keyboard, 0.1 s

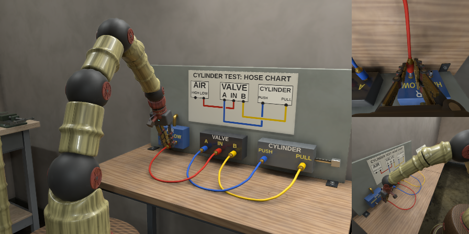R -36 431 1423, 21 92 32, -84 0 53, 21. Base. Camera 513, 0 21 98, 100 1 0

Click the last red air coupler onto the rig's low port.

> d1 w4 x9
